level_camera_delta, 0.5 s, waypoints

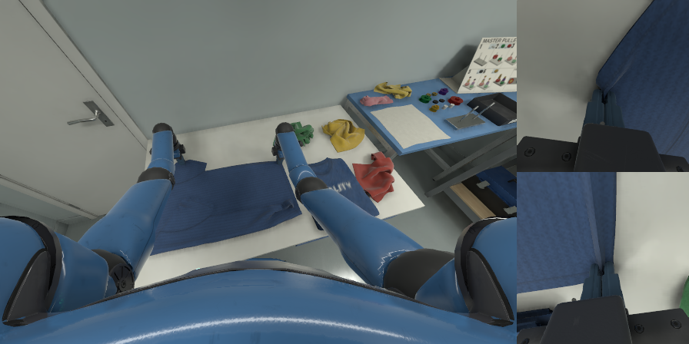R 114 757 559, 0 100 1, -26 -1 97, 6. L -415 757 553, 0 100 0, 26 0 -97, 5. Base. Head 0 57. Camera 1572, 0 84 54, 100 0 0

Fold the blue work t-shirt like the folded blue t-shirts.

R500497499501499502497 L501480497508500502497 B500500500 E501500
